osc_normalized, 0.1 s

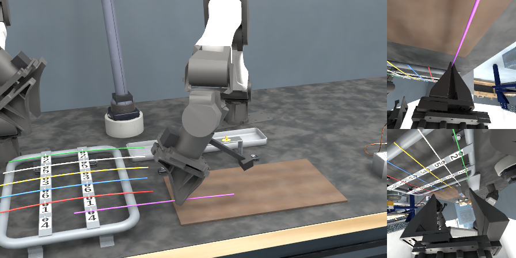R 198 -241 993, 16 61 -77, -94 34 7, 75. L 449 -8 889, -8 -53 -85, 99 -13 -1, 2. Camera 1214 -282 1377, -86 34 -39, 37 93 -2

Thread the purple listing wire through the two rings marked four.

[0.000, 0.000, 0.000, 0.000, 0.000, 0.000, -1.00, 0.001, -0.059, 0.001, -0.009, -0.003, -0.001, 0.99]
